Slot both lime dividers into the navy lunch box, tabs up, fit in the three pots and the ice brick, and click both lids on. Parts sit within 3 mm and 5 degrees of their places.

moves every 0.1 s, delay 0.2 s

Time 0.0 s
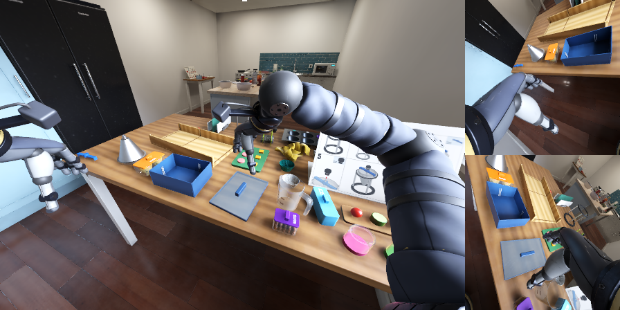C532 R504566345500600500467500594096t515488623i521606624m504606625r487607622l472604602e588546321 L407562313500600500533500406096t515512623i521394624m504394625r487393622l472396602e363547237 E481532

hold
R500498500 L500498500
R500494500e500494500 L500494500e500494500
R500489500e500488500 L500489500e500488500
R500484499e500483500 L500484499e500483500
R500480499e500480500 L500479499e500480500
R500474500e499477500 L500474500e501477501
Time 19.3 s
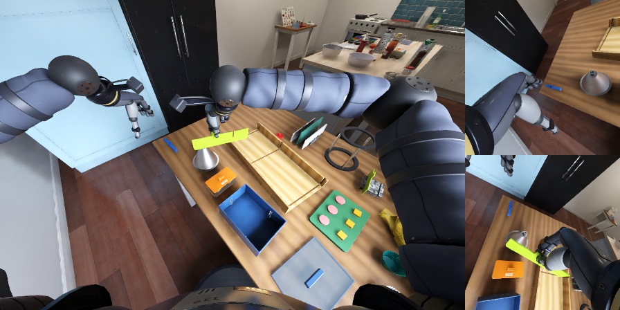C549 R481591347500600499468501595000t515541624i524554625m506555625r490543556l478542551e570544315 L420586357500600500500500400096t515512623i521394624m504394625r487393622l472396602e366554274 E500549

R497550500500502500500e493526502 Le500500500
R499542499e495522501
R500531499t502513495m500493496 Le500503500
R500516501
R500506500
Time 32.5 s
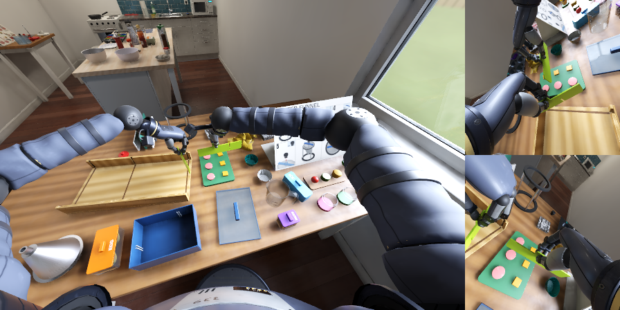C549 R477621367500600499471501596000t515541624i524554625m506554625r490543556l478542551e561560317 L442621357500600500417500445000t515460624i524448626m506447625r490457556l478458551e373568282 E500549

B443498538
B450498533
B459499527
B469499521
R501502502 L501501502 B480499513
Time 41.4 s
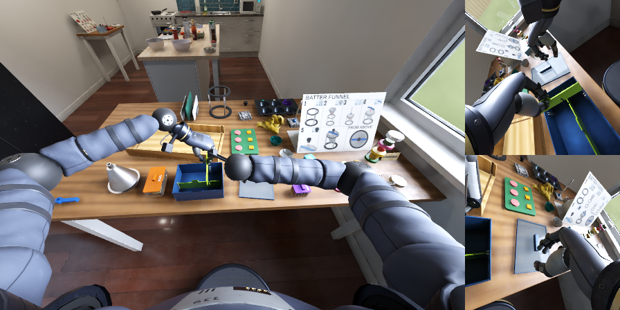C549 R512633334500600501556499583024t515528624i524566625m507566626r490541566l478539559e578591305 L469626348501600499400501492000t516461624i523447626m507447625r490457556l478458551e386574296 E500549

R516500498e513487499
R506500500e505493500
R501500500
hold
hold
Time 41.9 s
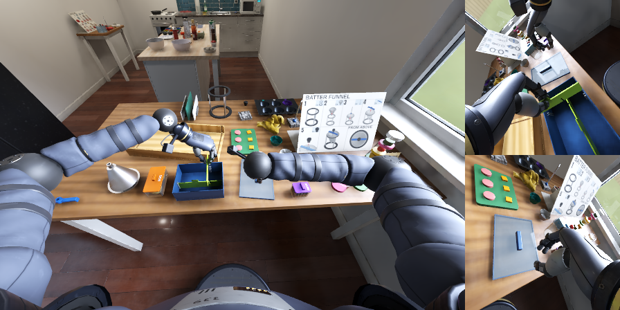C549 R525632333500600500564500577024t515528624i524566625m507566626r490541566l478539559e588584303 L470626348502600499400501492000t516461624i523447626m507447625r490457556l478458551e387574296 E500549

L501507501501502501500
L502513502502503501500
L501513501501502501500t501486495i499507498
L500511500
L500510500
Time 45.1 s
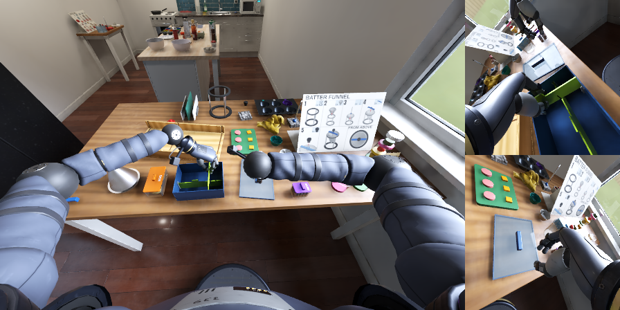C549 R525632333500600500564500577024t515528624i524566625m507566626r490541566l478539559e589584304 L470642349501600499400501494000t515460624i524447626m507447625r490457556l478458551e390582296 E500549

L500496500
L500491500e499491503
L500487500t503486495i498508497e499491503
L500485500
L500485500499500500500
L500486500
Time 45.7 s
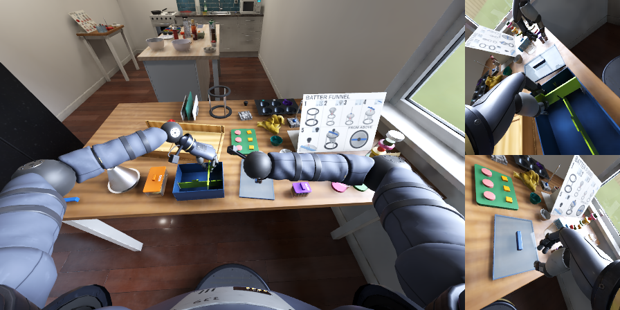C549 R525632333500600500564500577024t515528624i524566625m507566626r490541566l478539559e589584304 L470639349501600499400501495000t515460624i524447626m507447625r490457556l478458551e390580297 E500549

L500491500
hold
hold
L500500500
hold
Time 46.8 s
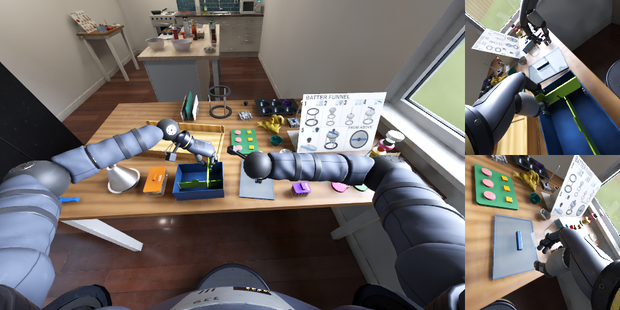C549 R525632333500600500564500577024t515528624i524566625m507566626r490541566l478539559e589584304 L470636350504600501400504493000t516460624i524448626m507447625r490457556l478458551e388579295 E500549

L501511500
L500511500
L499512500
L499513501
L500514501
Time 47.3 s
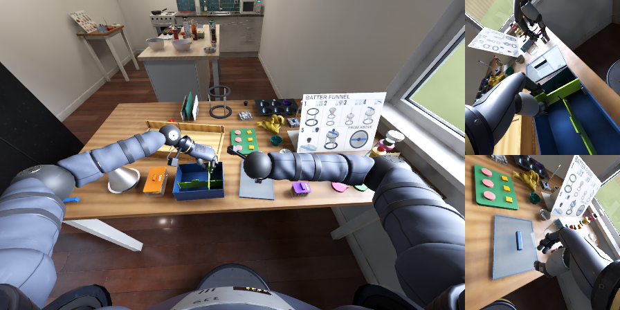C549 R525632333500600500564500577024t515528624i524566625m507566626r490541566l478539559e589584304 L470642350504600501400505493000t516460624i524448626m507447625r490457556l478458551e389582295 E500549

L500513500
L500514500
L500514500
L500512500498500500500
L500511500e503501502
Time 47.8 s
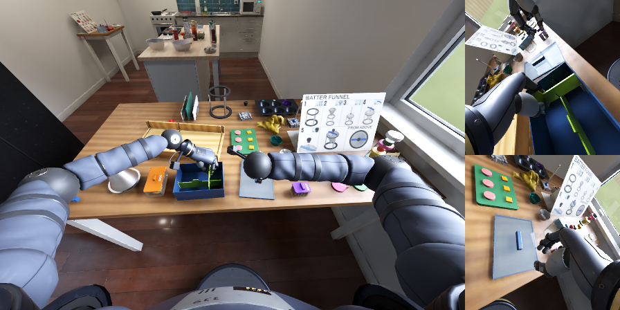C549 R525632333500600500564500577024t515528624i524566625m507566626r490541566l478539559e589584304 L470646350505600502400505493000t516460624i524448626m507447625r490457556l478458551e390585295 E500549

L500511499
L501511499499500501500
L500510499
L500504500499500500500
hold
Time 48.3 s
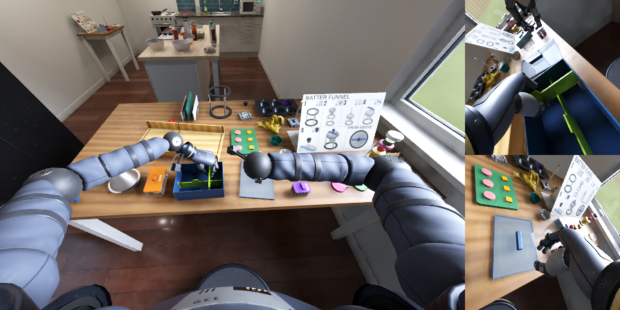C549 R525632333500600500564500577024t515528624i524566625m507566626r490541566l478539559e589584304 L470650350504600500400504493000t517460624i524447626m507447625r490457556l478458551e391586295 E500549

L500499499t500486495m499505498
hold
L500504500
L500508500
L500508500
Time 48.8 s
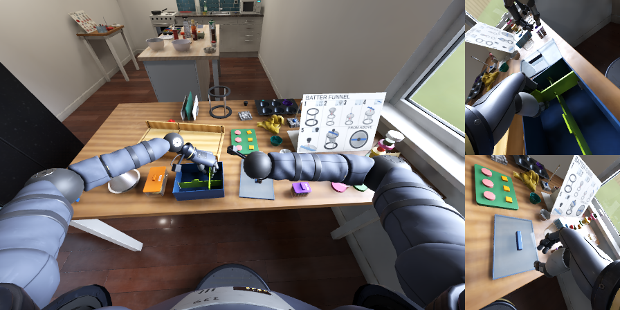C549 R525632333500600500564500577024t515528624i524566625m507566626r490541566l478539559e589584304 L470651350504600499400504492000t516460624i524447626m506447625r490457556l478458551e391586295 E500549

L500506500
L500504500
L500503500
L500502500
hold
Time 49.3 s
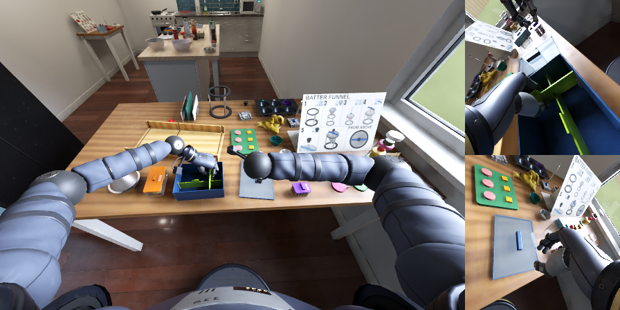C549 R525632333500600500564500577024t515528624i524566625m507566626r490541566l478539559e589584304 L470654350504600499400504493000t516460624i524447626m506447625r490457556l478458551e392588295 E500549

hold
Lt500493498i499504498m500502499
L500500500t500499500i500501500m500501500
Lt500501500i500498500m500498500
Lt500503500i500497500m500497500
Lt500504500i500496500m500496500
Lt500507500i499491500m500493500r500501502l500501502
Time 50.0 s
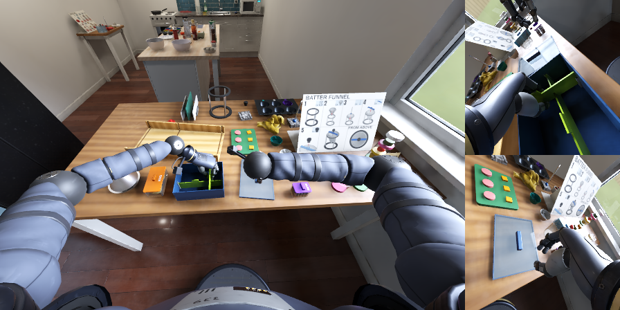C549 R525632333500600500564500577024t515528624i524566625m507566626r490541566l478539559e589584304 L470654350504600499400504493002t516462625i525446626m506446626r490457556l478458551e392588295 E500549

Lt499504500r500504504l501502505
Li499496499r500501505l500502505
Lr500501503l501503506
Lr500499504l501502506
L500496500t500505500i500496500m500495500l501501506
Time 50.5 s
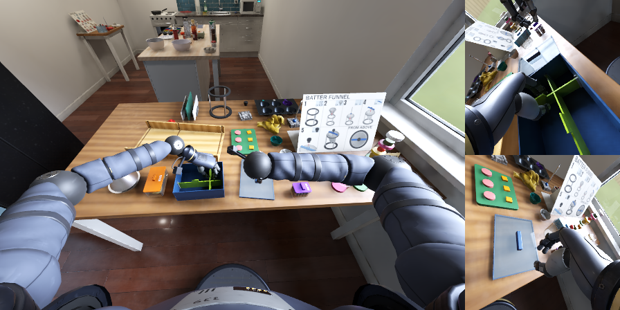C549 R525632333500600500564500577024t515528624i524566625m507566626r490541566l478539559e589584304 L470654350504600499400504493015t515468624i523438626m506438625r490459560l478460555e392588295 E500549

L500488500r500499503l500499505
L500478500i500496500r500500502l500499502
L500469500m500499500l500500499
L493466499r500501501
L480469497r500501501l500500498
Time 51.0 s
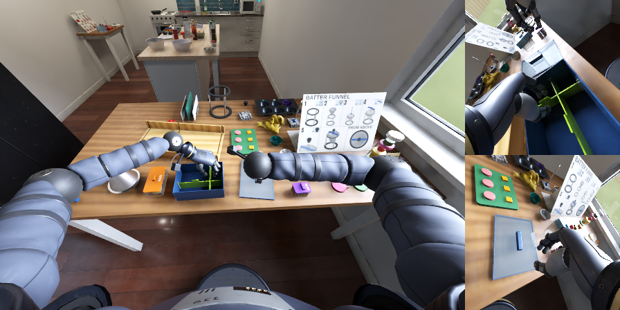C549 R525632333500600500564500577024t515528624i524566625m507566626r490541566l478539559e589584303 L470648350504600499400504492024t515472624i523434625m506433625r490458565l479461562e391586295 E500549

L465477496e477484486
L455486496500500501500l500499499e475486481
L450494495e476491478
L450498495500500501500e478493477
L450500495500500502500
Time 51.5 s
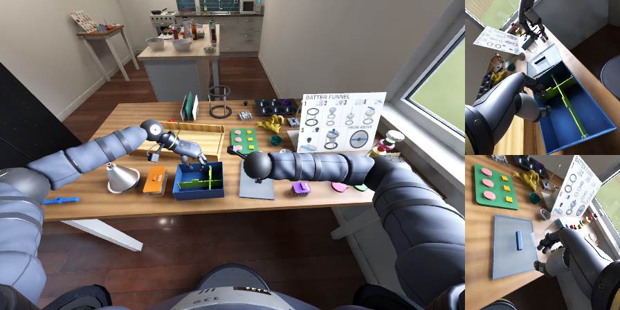C549 R525632333500600500564500577024t515528624i524566625m507566626r490541566l478539559e589584304 L454635348503600500400503492024t515473624i523434625m506434625r490459566l478461560e381578289 E500549

L451499495
L450499495500500501500
L450500495500500501500
L452500495500499502500
L456499495
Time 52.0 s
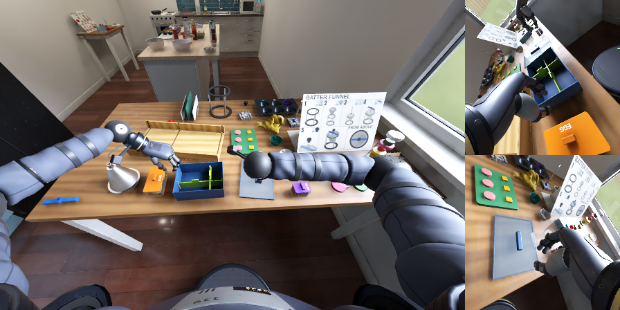C549 R525632333500600500564500577024t515528624i524566625m507566626r490541566l478539559e589584304 L427635345502600500400502492024t515473624i523434625m506434625r490459566l478461560e371575277 E500549

L466500497500500501500e493492489
L480504498
L491505499
hold
hold
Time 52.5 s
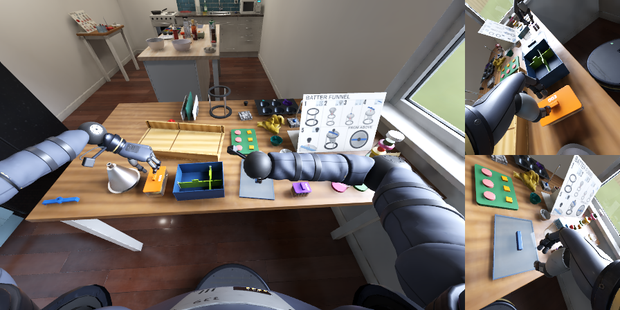C549 R525632333500600500564500577024t515528624i524566625m507566626r490541566l478539559e589584304 L409636344500600500400500492024t515473624i523434625m506434625r490459566l478461560e366572271 E500549

hold
hold
hold
L501500501
hold
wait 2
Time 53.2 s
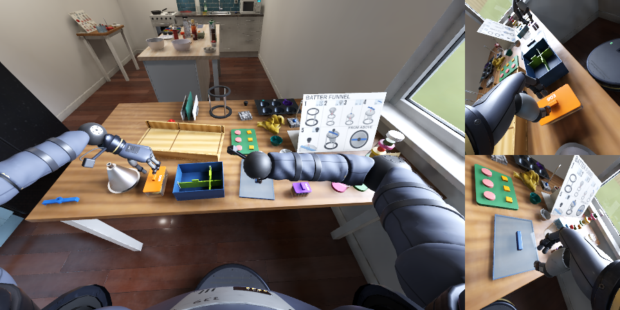C549 R525632333500600500564500577024t515528624i524566625m507566626r490541566l478539559e589584304 L409636344500600500400500492024t515473624i523434625m506434625r490459566l478461560e366572270 E500549

L501508500
L502516500
L502522500
L501522501
L501517500
L500511500
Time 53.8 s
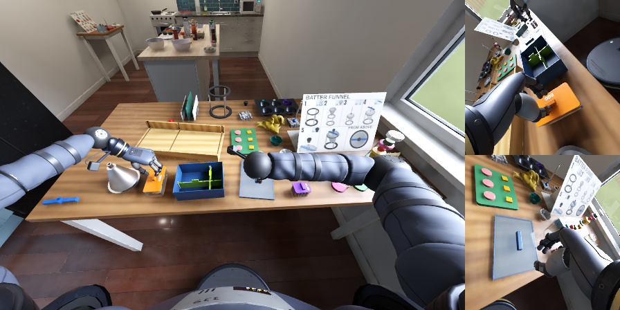C549 R525632333500600500564500577024t515528624i524566625m507566626r490541566l478539559e589584304 L409642344500600500400500492024t515473624i523434625m506434625r490459566l478461560e367575271 E500549

L500505500
hold
hold
hold
Lt500495500i500505500m500505500
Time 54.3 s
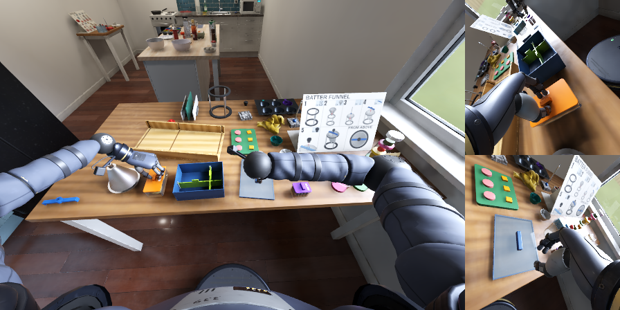C549 R525632333500600500564500577024t515528624i524566625m507566626r490541566l478539559e589584304 L410647344500600500400500492024t515473624i523434625m506434625r490459566l478461560e368577272 E500549

hold
Lt500495500i500505500m500505500
Lt500495500i500505500m500506500
Lt500495500i500505500m500505500
Lt500495500i500505500m500506500
Lt500499500i500506500
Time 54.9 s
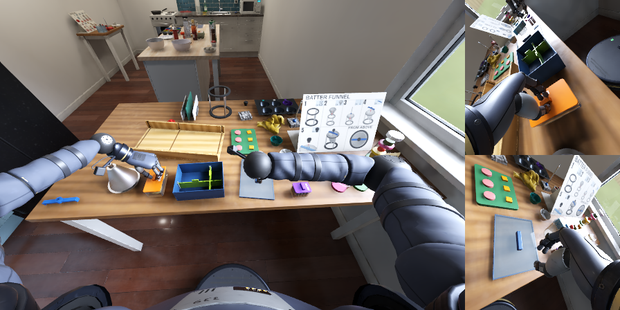C549 R525632333500600500564500577024t515528624i524566625m507566626r490541566l478539559e589584304 L410647344500600500400500492014t515468625i524439625m506440626r490459566l478461560e368577272 E500549

Lt500495498i500502499m500503498
Lt501488496i499504498m500505497r500500498l501500498
Lt502480493i498506497m499507496r500500497
Li498508497m499508496l501500497
Lr500500497
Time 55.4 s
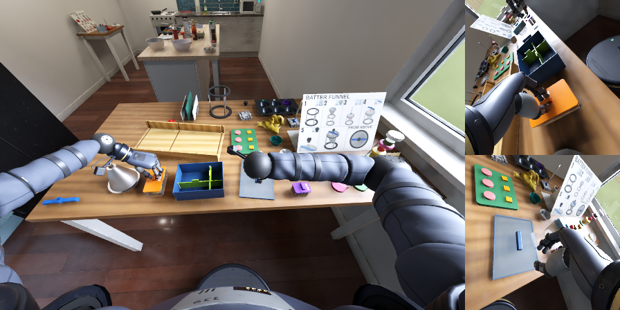C549 R525632333500600500564500577024t515528624i524566625m507566626r490541566l478539559e589584304 L410647344500600500400500492009t515467625i524443625m507443625r490460565l479461559e368577272 E500549

Lr500500497l501500497
hold
Lr500500497l500500498
R505500500500501500500 L500496500l500500498
R514501500500503500500e511489498 L500487500
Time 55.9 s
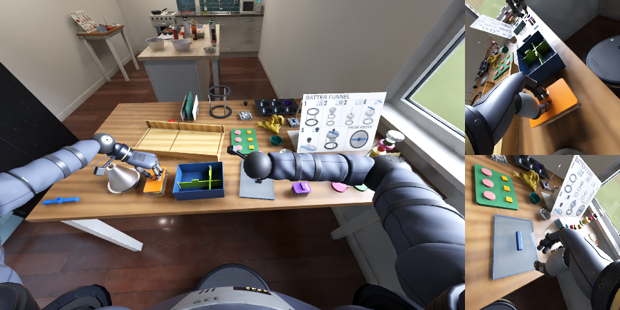C549 R525632333500600500564500577024t515528624i524566625m507566626r490541566l478539559e589584304 L410647344500600500400500492007t515465624i523443625m506443625r490460561l479461555e368577272 E500549

R526501499500507500500e518479497 L500475500r500499498l500499498
R538501499500515500500e522473495 L500466500
R545502499500522500500e522473493 L504460500500496500500
R546502500500526500500e520471493 L509456501500487500500r499499498l500499499
R546502500500528500500e519477491 L516462502500479500500
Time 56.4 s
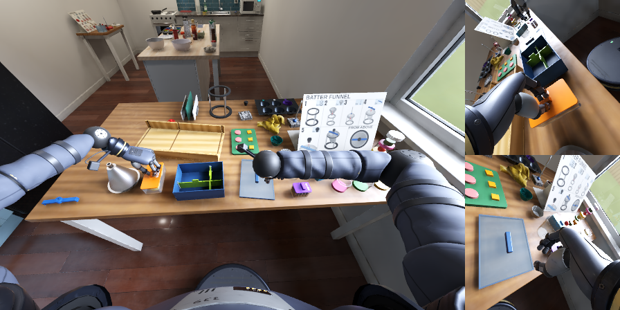C549 R535633332500600500573500569024t515528624i524566625m507566626r490541566l478539559e596576302 L410638344500600500400500492007t515465624i523443625m506443625r490459558l479460552e367573271 E500549

R547502500500530500500e519489487 L523474504500472500500
R546502499500527500500 L527485504500469500500r500498499l500499499
R543501500500522499500 L529491504500468500500
R533503500500516499500 L528497503500468500500
R519506500499509500500 L527499504500468499500
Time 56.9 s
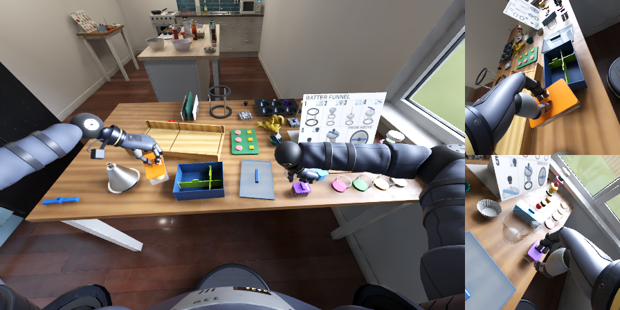C549 R560634333500600500597500525024t515528624i524566625m507566626r490541566l478539559e607568296 L419622346499600500411499454007t515465624i523443625m506443625r490458556l478459551e363567266 E500549

R507506500 L526500504500469499500
R502503500 L526500504500468500500
L527500504500468500500
L529499505500468500500e517507530
L531499505500469500500
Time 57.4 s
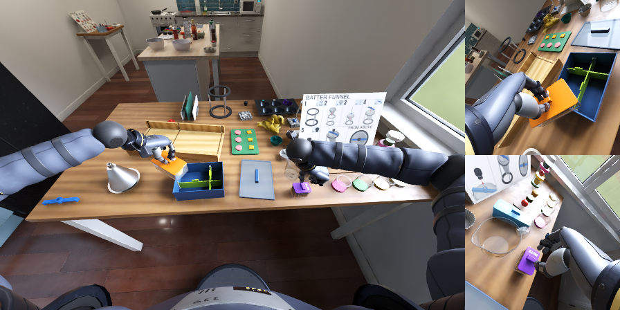C549 R570636333500600500600500509024t515528624i524566625m507566626r490541566l478539559e611569291 L433621347499600500451499413007t515465624i523443625m506443625r490457555l478458551e365568269 E500549

L532499505501470500500
L528502504501477500500
L518505503500487500500
L508506501500494500500
L502503500
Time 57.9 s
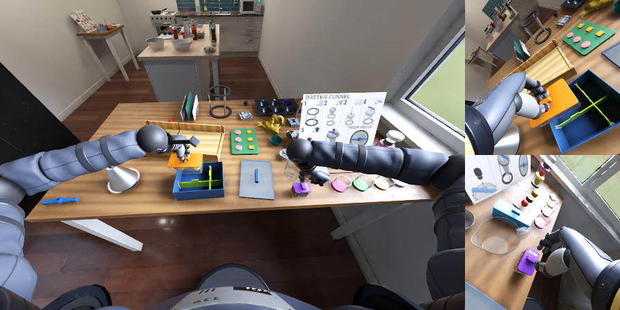C549 R570636332500600500600500509024t515528624i524566625m507566626r490541566l478539559e611569291 L449622350500600500502500400007t515465624i523443625m506443625r490457555l478458551e377573287 E500549

hold
hold
R500500500
L501504499
L501513499500501499500
